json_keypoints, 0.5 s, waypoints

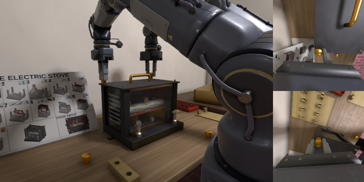R 623 -110 246, 0 0 -100, -93 -36 0, 26. L 626 171 246, 0 0 -100, -100 6 0, 26. Base. Camera -1 492 311, 77 -62 -18, -63 -78 -1
{"right": {"points": [623.4, -110.1, 365.9, 644.9, -102.1, 245.8, 601.6, -118.7, 245.9]}, "left": {"points": [625.8, 171.0, 366.2, 602.5, 172.5, 246.2, 648.7, 169.8, 246.1]}, "base": [0.0, 0.0, 0.000]}

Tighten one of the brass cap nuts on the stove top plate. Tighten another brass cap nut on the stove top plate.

{"right": {"points": [624.0, -110.1, 366.1, 630.9, -117.1, 246.1, 616.2, -103.2, 246.1]}, "left": {"points": [626.0, 171.2, 365.3, 621.9, 180.8, 245.3, 629.5, 161.9, 245.2]}, "base": [0.0, 0.1, 0.000]}
